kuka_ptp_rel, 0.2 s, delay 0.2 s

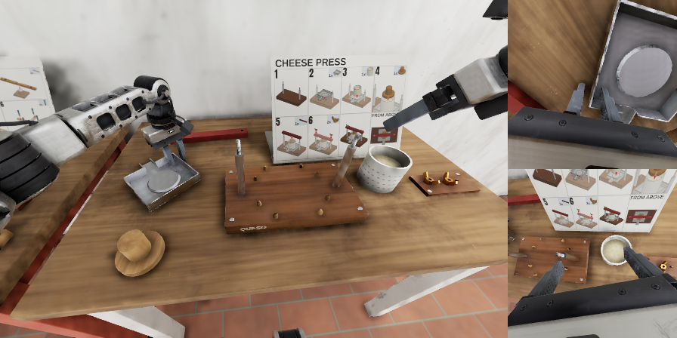R joints 52 84 -21 123 -89 85 22, 411 -337 225, 55 16 -82, 27 -96 0, 110. L joints 81 20 -77 49 -103 91 -110, 599 187 17, 0 0 -100, -68 74 0, 28. Torso joints 311. Base. Head -6 43. Camera 123 -8 390, 73 -7 -68, -10 -100 0

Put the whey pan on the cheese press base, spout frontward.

L: PTP_REL {A1 -0.02, A2 0.03, A3 0.00, A4 0.12, A5 -0.01, A6 0.00, A7 0.26}
L: GRIP(0.0)
